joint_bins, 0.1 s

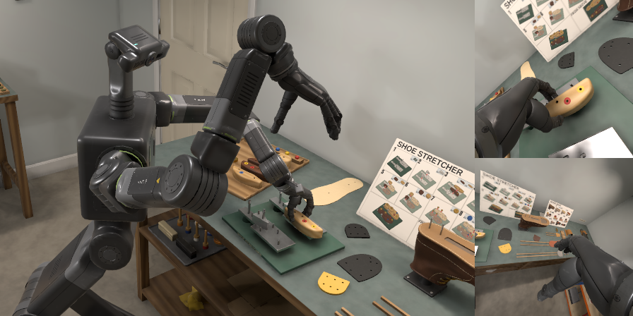R joints 129 48 -64 82 -94 115 -147, 423 -307 578, 0 0 -100, 100 0 0, 96, tips 15 -12 123, 21 106 124, 4 106 125, -13 107 122, -28 104 102. L joints 84 26 -100 96 45 -85 108, 535 108 75, 2 -2 -100, -86 -50 -1, 36, tips 15 -22 124, 23 -72 125, 7 -73 125, -10 -42 56, -22 -42 51. Torso joints 303. Base. Camera 212 -1266 1022, 7 88 -47, 100 -5 6

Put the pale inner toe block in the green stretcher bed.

128 128 128 128 128 128 128 255 128 128 128 128 128 128 128 128 128 128 128 128 128 128 128 129 127 126 127 129 129 129 55 128 128 128 128 128 128 128 128 128 128 128 128 128 128 128 128 128 128 128
